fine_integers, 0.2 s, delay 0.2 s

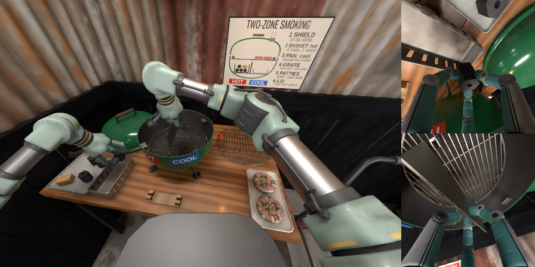R 586 111 229, 41 -4 -91, 83 43 36, 0, tips 0 -6 145, 8 5 146, -5 2 145. L 511 375 105, 37 -21 -91, 59 80 6, 29, tips 0 22 146, 20 -12 146, -20 -12 146. Base. Head 0 40. Camera 111 3 565, 76 0 -65, 0 -100 0
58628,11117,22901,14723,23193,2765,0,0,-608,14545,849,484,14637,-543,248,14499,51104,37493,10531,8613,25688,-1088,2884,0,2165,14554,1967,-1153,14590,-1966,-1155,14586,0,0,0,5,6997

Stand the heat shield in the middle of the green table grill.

59047,11094,21572,15449,22571,2621,2624,0,1592,13020,-2043,-1203,12241,2037,-1215,12241,51098,37479,10546,8612,25685,-1092,1419,0,-95,13388,-926,535,12683,848,613,12783,-3,-2,-4,10,6997
